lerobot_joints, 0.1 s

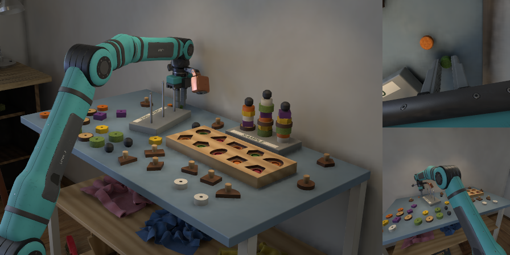R joints -43 33 67 0 80 108, 732 616 840, 0 0 -100, 91 42 0, 19. Camera 119 -1397 1512, 29 89 -34, 95 -31 1
{"j1.pos": -42.5, "j2.pos": 32.7, "j3.pos": 66.9, "j4.pos": 0.0, "j5.pos": 80.3, "j6.pos": 107.7, "grip.pos": 17}

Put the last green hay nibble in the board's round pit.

{"j1.pos": -42.4, "j2.pos": 32.4, "j3.pos": 65.9, "j4.pos": 0.0, "j5.pos": 81.5, "j6.pos": 107.6, "grip.pos": 14}
